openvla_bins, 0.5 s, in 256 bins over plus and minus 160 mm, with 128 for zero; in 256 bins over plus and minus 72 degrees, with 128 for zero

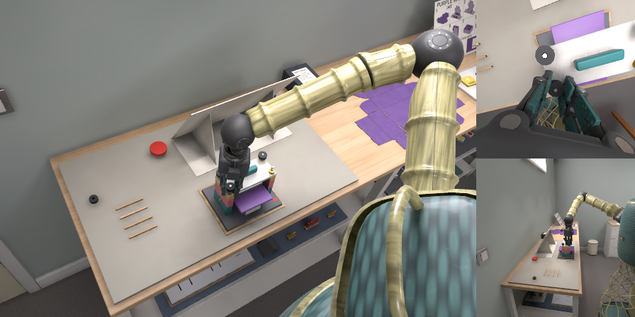R -22 78 1120, -10 62 78, 100 7 6, 23. Base. Camera 1097, 10 -62 -78

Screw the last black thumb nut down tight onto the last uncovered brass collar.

128 127 126 128 128 128 77 128 128 128
